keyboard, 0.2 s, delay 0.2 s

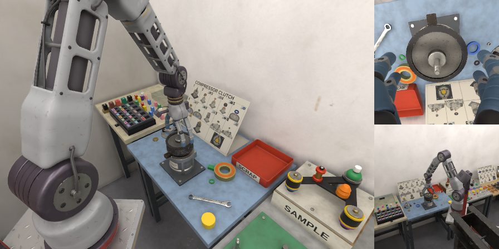R -64 504 677, 0 100 0, -51 -1 86, 125, tips 18 -71 147, 18 71 146, -18 71 147, -18 -71 147. Base. Camera 709, -3 56 83, 100 6 0

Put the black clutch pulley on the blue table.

> f12 q2 x1
